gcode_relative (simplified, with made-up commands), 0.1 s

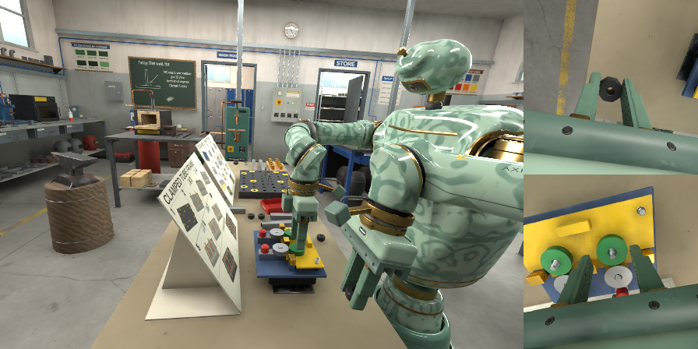R 442 105 955, 0 1 -100, 0 100 1, 46. L 404 320 986, 20 1 -98, -2 -100 -1, 26. Base. Camera 590 623 1264, -9 -96 -27, -100 8 5

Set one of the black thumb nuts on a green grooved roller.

T1 G91 G1 X4.6 Y-16.0 Z8.0 A0.1 B0.0 C6.1 S46.0
T2 G91 G1 X0.8 Y-4.8 Z0.1 A0.0 B0.0 C0.8 S0.0
